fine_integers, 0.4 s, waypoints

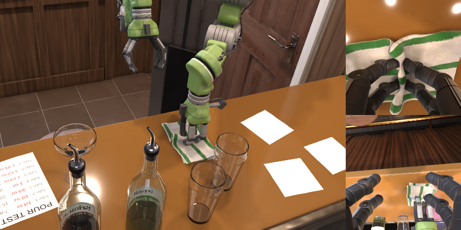R 444 19 1197, 32 28 -91, -65 76 0, 66, tips 18 -41 147, 18 41 147, -18 41 147, -18 -41 147. L 584 232 1086, 0 0 -100, 81 59 1, 0, tips 18 4 146, 18 -12 146, -18 -10 146, -18 6 146. Camera 1470 397 1894, -75 -20 -63, -33 94 11
44433,1861,119729,-9473,25536,2131,6552,1818,-4074,14670,1842,4079,14673,-1842,4107,14656,-1842,-4081,14697,58443,23154,108562,14180,27997,70,0,1831,390,14617,1842,-1201,14630,-1842,-978,14646,-1842,598,14592

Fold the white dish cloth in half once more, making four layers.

44508,1900,119703,-9478,25544,2122,6534,1821,-4070,14674,1842,4059,14669,-1842,4115,14649,-1842,-4089,14690,58696,23272,109753,14122,27876,-107,0,1831,-2991,12133,1842,3498,11022,-1842,3627,10939,-1842,-3807,10883
